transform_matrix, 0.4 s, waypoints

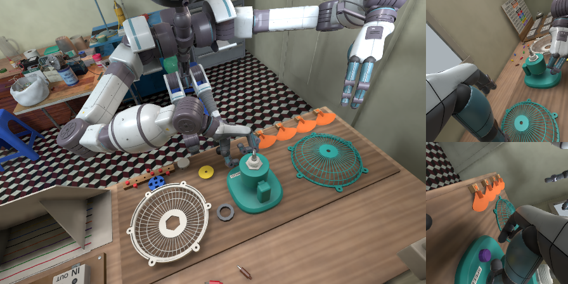R 751 3 880, 50 10 -86, -13 99 4, 23, tips 23 27 134, 25 86 135, 9 55 83. L 776 318 1061, 12 -12 -98, -69 70 -17, 119, tips 22 14 152, 30 -130 154, 6 -130 154. Base. Camera 1143 -181 1454, -67 14 -73, 35 93 -13
right matrix: -0.859 -0.126 0.496 0.751 -0.087 0.991 0.102 0.003 -0.504 0.045 -0.862 0.880; gripper: 0.023; thumb: 0.023 0.027 0.134; index: 0.025 0.086 0.135; middle: 0.009 0.055 0.083
left matrix: -0.710 -0.694 0.124 0.776 -0.705 0.699 -0.123 0.318 -0.001 -0.175 -0.985 1.061; gripper: 0.119; thumb: 0.022 0.014 0.152; index: 0.030 -0.130 0.154; middle: 0.006 -0.130 0.154
base: 0.000 0.000 0.000

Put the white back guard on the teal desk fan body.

right matrix: -0.860 -0.125 0.495 0.716 -0.086 0.991 0.101 0.001 -0.504 0.044 -0.863 0.910; thumb: 0.024 0.028 0.134; index: 0.025 0.088 0.135; middle: 0.009 0.055 0.091
